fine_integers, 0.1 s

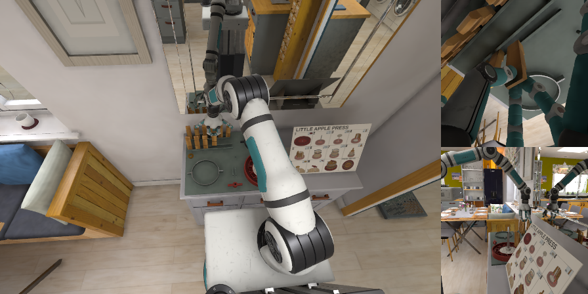R 680 157 171, 0 0 -100, -100 9 0, 6, tips 0 -9 146, 102 -33 138, 6 11 146, -6 11 146, -104 -34 137. Base. Camera 15 183 1017, 55 -5 -83, -9 -100 0
67984,15696,17090,21155,-23208,51,636,0,-889,14593,10190,-3299,13839,637,1064,14596,-611,1063,14626,-10368,-3363,13714,0,0,0

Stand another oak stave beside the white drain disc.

67077,12501,19283,17972,-25809,-38,1351,0,1721,12472,9690,-3099,14139,-670,-1081,12871,689,-1237,12826,-9868,-3163,14114,-7,8,1
